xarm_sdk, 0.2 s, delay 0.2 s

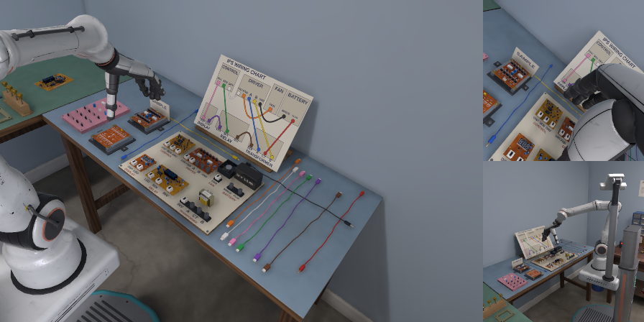R 508 130 1102, 0 0 -100, 100 0 0, 136, tips 21 -15 175, 30 148 177, 6 149 178, -18 150 173, -40 147 146. Base. Camera -146 -580 1719, 68 31 -66, 50 -86 11
arm.set_servo_cartesian([507.8, 130.0, 1102.1, -179.9, -0.1, 90.0])
arm.set_gripper_position(850)
arm.move_thumb(21.3, -15.5, 175.3)
arm.move_index(29.9, 148.5, 177.0)
arm.move_middle(5.6, 149.2, 177.9)
arm.move_ring(-17.8, 149.7, 172.7)
arm.move_little(-39.9, 147.0, 145.9)
base.move(0.0, 0.0, 0.0)

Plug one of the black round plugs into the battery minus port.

arm.set_servo_cartesian([507.2, 129.3, 1102.4, -180.0, 0.0, 90.0])
arm.move_thumb(21.2, -15.5, 175.3)
base.move(-30.8, -94.6, -6.3)
